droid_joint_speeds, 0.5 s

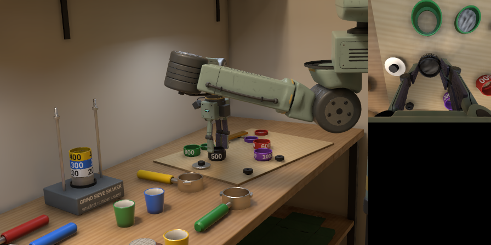R joints -16 106 92 113 76 82 -69, 568 -299 55, 0 0 -100, -45 -90 -1, 49. Torso joints 606. Base. Camera 278 1260 509, 24 -94 -23, -97 -23 -5

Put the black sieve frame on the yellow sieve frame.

[0.00, 0.00, 0.00, 0.00, 0.00, 0.00, -0.02, 0.43, 0.000, 0.000, 0.000, 0.000]
